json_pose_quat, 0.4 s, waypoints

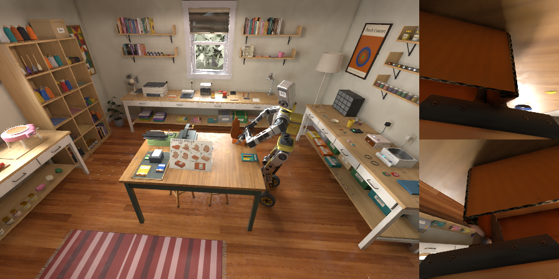R 475 -123 34, 58 -1 -82, -2 100 -2, 9. L 473 102 21, 55 2 -83, 0 100 2, 9. Base. Camera -3 1769 1234, 37 -74 -56, -89 -45 0
{"right": {"position": [0.475, -0.123, 0.034], "rotation": [0.303, -0.011, 0.953, -0.008], "gripper": 0.009}, "left": {"position": [0.473, 0.102, 0.021], "rotation": [0.289, 0.002, 0.957, 0.012], "gripper": 0.009}, "base": [0.000, 0.000, 0.000]}

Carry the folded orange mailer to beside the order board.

{"right": {"position": [0.477, -0.125, 0.005], "rotation": [0.301, -0.012, 0.953, -0.026], "gripper": 0.007}, "left": {"position": [0.472, 0.103, 0.012], "rotation": [0.299, 0.005, 0.954, 0.025], "gripper": 0.007}}
